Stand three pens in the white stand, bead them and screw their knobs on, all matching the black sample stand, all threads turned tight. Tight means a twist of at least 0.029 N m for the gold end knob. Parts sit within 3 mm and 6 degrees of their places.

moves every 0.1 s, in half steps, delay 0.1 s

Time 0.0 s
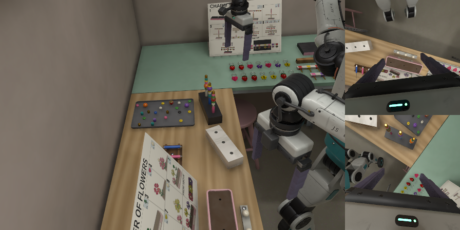C541 R553653524500600500460500592128e628590521 L550653362500600500540500408128e601597308

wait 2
R498502496498496500500
R496506490496488500500
R495510484496482502500
R491512478494476502500
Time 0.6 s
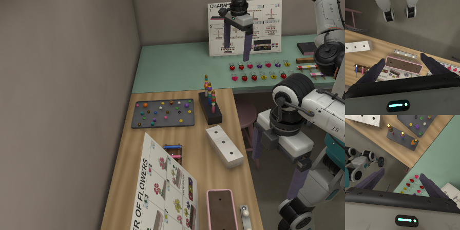C541 R553654522500600498455502589128e628591522 L550653362500600500540500408128e601597308

R489514472492468502500
R487518465490460504500e487532516
R484520459488454506500e485538517
R482518451486446505500e479534515
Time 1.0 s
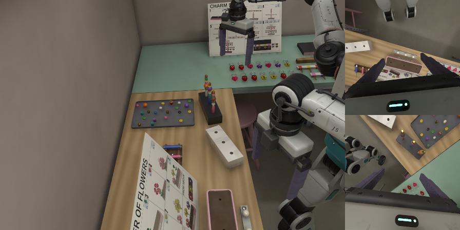C541 R550658514499599490429506571128e625598525 L550653362500600500540500408128e601597308

R482516443486440507500e477538515
R480516439486434511500e475542515
R479514433485430513500e471540513
R479510427485424517500e468540511
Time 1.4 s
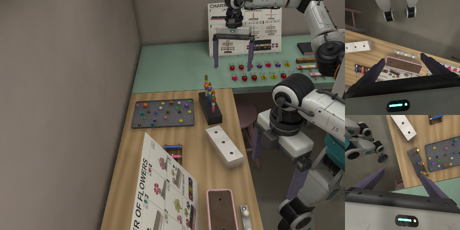C541 R545661501499598479404505527128e619606528 L550653362500600500540500408128e601597308

R481506421485418519500e464540509
R481500419485416523500e460542506
R483496415485412525500e456540504
R485492413487408530500e452534500
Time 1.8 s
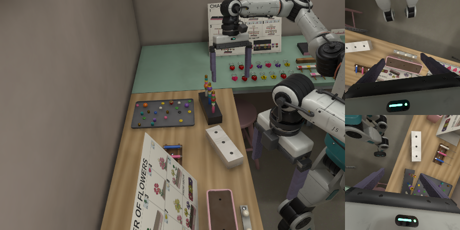C541 R542662485500595469405491472128e613613529 L550653362500600500540500408128e601597308

R487486411487406532500e446528496
R493482412489406534500e446528494
R497478416489404538500e446524490
R501474418490404540500e442516486
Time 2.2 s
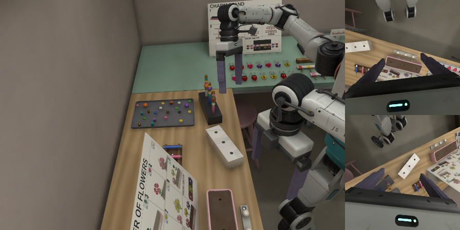C541 R540658464503592461461465415128e598621528 L550653362500600500540500408128e601597308

R505470420492404540500e444512486
R507468422492406540500e445506482
R513470428494408540500
R516470435496410540500
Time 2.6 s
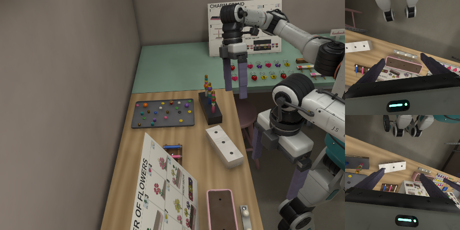C541 R542651447504591459538461416128e585622523 L550653362500600500540500408128e601597308

R518470441496412540500
R518470445499416538500e457486476 Le500500500
R520472451501420536500e461480477
R520474455501422536500e467478477
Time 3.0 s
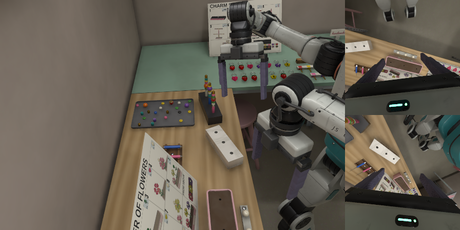C541 R546644434503592461589480460128e575620518 L550652362500600500540500408128e601597308

R521478461503428532500
R519478467503436530500
R519482473503442528500e479482481
R517484479505446524500e483478483
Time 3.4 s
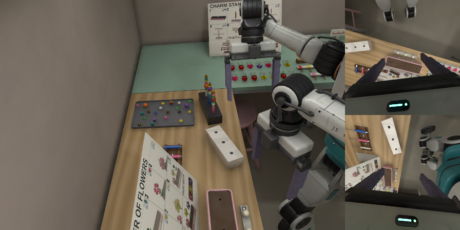C541 R550640427500593464600501504128e570617514 L550653362500600500540500408128e601597308

R517486481505452520500e483478481
R515490483505462518500e487482485
R511492486503468514500e490484488
R508492490504474510500
